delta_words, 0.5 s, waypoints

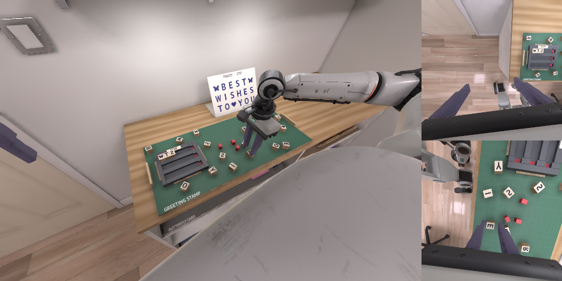R 153 430 353, -1 100 0, -44 0 90, 36. L -377 196 108, 0 100 0, 82 0 58, 128. Base. Camera 493, 0 74 68, 100 0 0

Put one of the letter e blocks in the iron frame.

R right 8 down 9 away 1 tipright 1 L right 0 B500500500
